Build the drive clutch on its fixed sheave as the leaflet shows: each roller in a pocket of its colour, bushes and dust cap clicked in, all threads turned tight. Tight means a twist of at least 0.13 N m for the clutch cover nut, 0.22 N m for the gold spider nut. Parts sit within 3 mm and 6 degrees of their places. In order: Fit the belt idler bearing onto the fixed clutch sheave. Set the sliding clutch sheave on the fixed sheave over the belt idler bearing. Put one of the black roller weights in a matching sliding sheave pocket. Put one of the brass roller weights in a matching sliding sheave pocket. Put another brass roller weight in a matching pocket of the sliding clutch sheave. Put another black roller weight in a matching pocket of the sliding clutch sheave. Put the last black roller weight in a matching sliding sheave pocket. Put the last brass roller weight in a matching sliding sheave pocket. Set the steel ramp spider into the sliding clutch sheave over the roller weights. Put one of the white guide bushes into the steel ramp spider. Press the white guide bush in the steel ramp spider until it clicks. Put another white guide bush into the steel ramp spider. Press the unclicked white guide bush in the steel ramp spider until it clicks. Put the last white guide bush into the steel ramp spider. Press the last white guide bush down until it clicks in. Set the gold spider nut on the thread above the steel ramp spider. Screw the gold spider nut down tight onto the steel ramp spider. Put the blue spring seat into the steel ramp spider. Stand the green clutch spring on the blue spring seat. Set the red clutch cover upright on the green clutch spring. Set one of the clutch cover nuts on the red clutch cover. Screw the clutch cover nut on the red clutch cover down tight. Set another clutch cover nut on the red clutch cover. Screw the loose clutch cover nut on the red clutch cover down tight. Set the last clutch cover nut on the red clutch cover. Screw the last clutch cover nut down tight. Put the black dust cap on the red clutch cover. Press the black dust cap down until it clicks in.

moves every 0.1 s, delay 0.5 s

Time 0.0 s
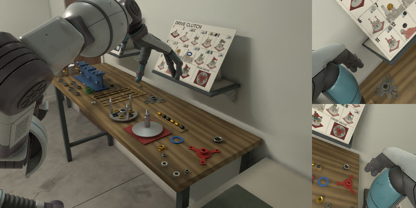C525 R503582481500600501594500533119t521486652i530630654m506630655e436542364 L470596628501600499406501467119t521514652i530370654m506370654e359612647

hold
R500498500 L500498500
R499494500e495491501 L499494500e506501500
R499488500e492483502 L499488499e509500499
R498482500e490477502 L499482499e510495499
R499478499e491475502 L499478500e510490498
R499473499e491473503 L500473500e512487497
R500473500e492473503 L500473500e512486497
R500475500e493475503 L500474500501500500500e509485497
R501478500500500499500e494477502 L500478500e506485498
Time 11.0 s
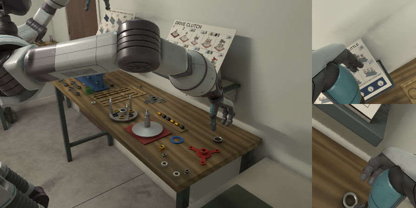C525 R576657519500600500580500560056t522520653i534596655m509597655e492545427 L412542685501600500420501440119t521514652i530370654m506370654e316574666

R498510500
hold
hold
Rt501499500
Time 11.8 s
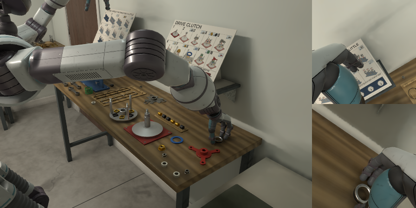C525 R577672519501600501579499561055t520521653i534596655m509597655e495552432 L412542685501600500420501440119t521514652i530370654m506370654e316574666

Rt501504500i500495500m500495500
Rt500504500i500495500m500495500
Ri500495500m500495500
Rt500504500i500495500m500495500
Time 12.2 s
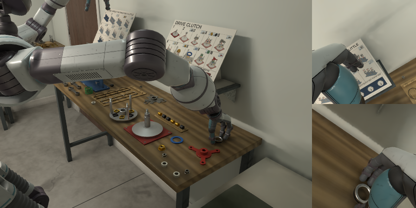C525 R577672519501600501579499561049t521523653i534592655m509593654e495552432 L412542685501600500420500440119t521514652i530370654m506370654e316574666

Rt500499500i499500500m500495500
Rt501503499i500499499m500499499
Rt501510498i499496499m500497498
R500498500t501512498i500495499
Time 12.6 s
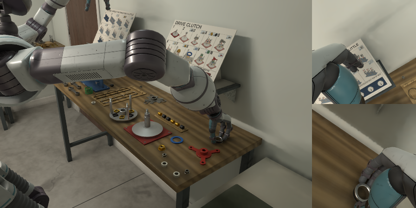C525 R577672519501600501580499561040t521526653i534587655m509587654e495552432 L412542685501600500420500440119t521514652i530370654m506370654e316574666

R500489500t501512498i499494499m500496499
R498477500m500495499
R493465496t501512498i499493499
R487457491499500501500t501513497m500494498e487483472
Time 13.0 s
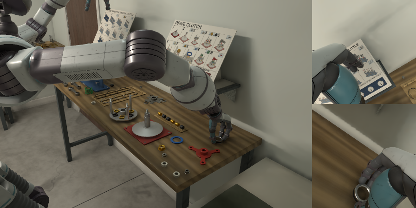C525 R577672519501600501580499561038t521527653i534586654m509585654e495552432 L412542685501600500420500440119t521514652i530370654m506370654e316574666

R483452488t501515497i499492498m500493498e483481466
R481451486t501517497i499491498
R481451486
R481451486
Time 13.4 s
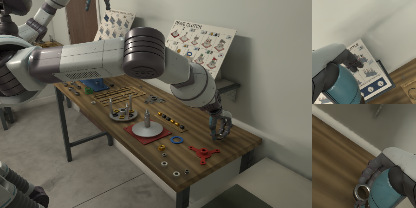C525 R575662518501600501579498561037t522528653i533585655m509585654e493547428 L413542685501600500420500440119t521514652i530370654m506370654e316574666

R480451488500499500500
R478452489e479494466
R470457494500497501500e481499469
R462466501499495501500
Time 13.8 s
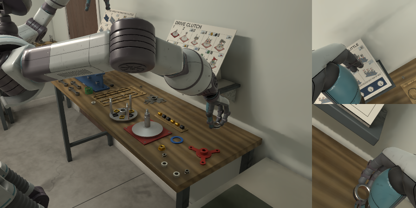C525 R569645513501600501580499561036t521529653i534585655m509585654e486540414 L412542685501600500420500440119t521514652i530370654m506370654e316574666

R455482511499492501500
R452496519499491501500
R452509524500490501500
R454513526500489501500
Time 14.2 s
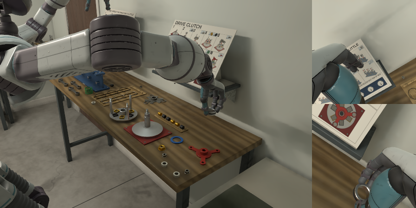C525 R557624509501600501578498563036t521529653i534585655m509585654e477537400 L412542685501600500420500440119t521514652i530370654m506370654e316574666

R454515526500489501500
R454514526500490501500e506499509
R453515525500490501500e507499511
R454515525500489501500
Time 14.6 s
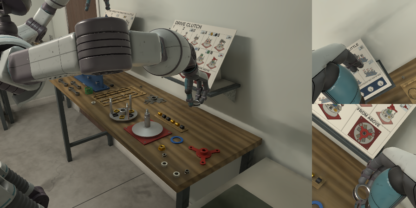C525 R538623516501600501569499572036t521529653i534585655m509585654e474537396 L412542685501600500420500440119t521514652i530370654m506370654e316574666

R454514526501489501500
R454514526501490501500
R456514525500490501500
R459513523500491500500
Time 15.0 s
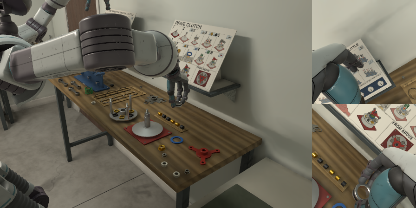C525 R519629527501600500558500582036t521529653i534585655m509585654e476536400 L412542685501600500420500440119t521514652i530370654m506370654e316574666

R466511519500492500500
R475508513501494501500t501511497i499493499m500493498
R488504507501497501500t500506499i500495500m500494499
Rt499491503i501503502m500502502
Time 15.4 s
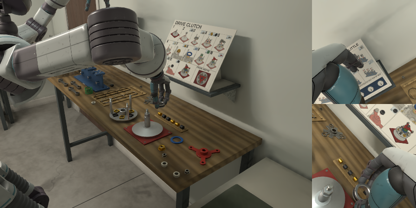C525 R501635537501600500545500589034t521530653i534584655m509584654e480533408 L412542685501600500420500440119t521514652i530370654m506370654e316574666

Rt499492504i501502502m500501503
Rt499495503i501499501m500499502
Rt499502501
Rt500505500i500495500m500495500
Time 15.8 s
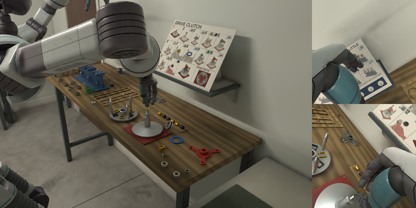C525 R492638542500600500539500592007t523547649i532574653m509575652e483532414 L412542685501600500420500440119t521514652i530370654m506370654e316574666

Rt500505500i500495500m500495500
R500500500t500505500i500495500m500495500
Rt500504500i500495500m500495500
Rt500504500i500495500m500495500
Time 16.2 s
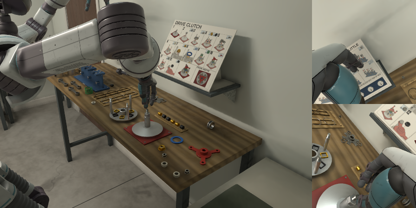C525 R492638542500600501539499592013t521541653i534574654m509574654e483532414 L412542685501600500420500440119t521514652i530370654m506370654e316574666

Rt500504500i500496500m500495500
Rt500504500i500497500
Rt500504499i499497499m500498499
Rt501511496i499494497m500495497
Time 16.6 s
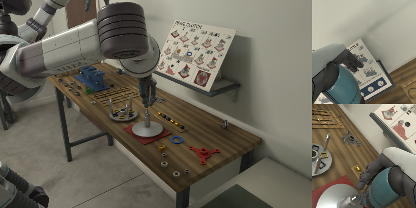C525 R493638542500600501539499592002t522546653i534569655m509569654e483532414 L412542685501600500420500440119t521514652i530370654m506370654e316574666

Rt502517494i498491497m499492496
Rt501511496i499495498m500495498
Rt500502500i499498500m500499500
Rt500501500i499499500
